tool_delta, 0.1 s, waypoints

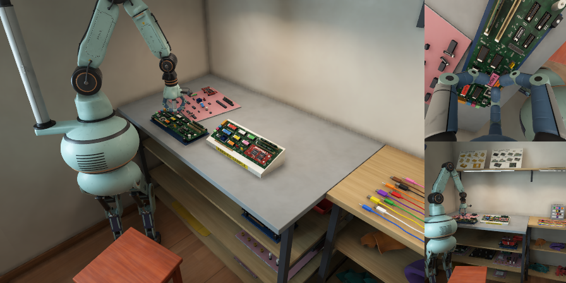R -224 717 1346, 0 100 1, -78 0 -63, 18, tips 0 -19 133, 13 8 132, -14 9 132. Base. Camera 805, -3 55 83, 100 6 0

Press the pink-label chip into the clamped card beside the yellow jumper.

R502508502499501505497t500501499i500499499m500499499 B500500500
